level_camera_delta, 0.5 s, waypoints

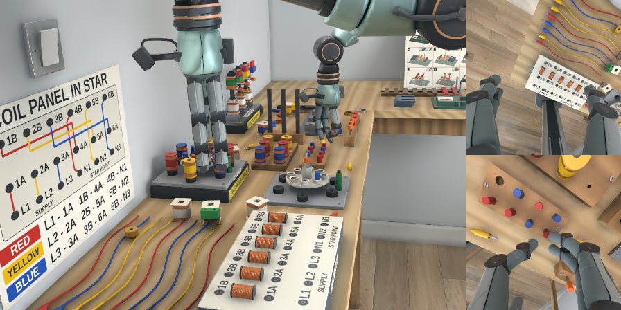R 239 433 1388, 0 100 0, -32 0 95, 16, tips 0 -17 145, 12 16 146, -12 15 147. L -46 207 664, 0 100 0, -13 0 99, 126, tips 0 75 145, 12 -74 147, -12 -74 147. Base. Camera 1288, -2 32 95, 100 5 0

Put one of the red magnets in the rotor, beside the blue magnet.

R493516500t500500500i500501500m500500499 L500500500 B500500500
